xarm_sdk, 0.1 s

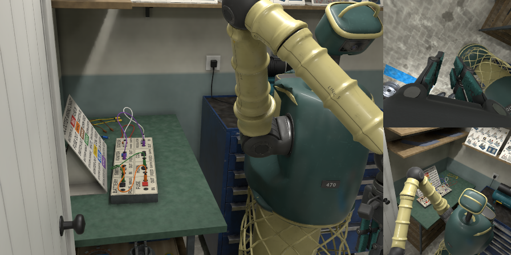R 605 -67 243, 0 0 -100, -97 -26 0, 26. Base. Camera 1290 -518 813, -92 5 -38, 4 100 4
arm.set_servo_cartesian([605.3, -67.5, 242.7, 179.8, 0.2, -75.2])
arm.set_gripper_position(196)
base.move(0.0, 0.0, 0.0)

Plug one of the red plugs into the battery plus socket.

arm.set_servo_cartesian([605.0, -68.0, 243.4, 179.7, 0.2, -75.7])
base.move(0.3, 0.0, -4.4)
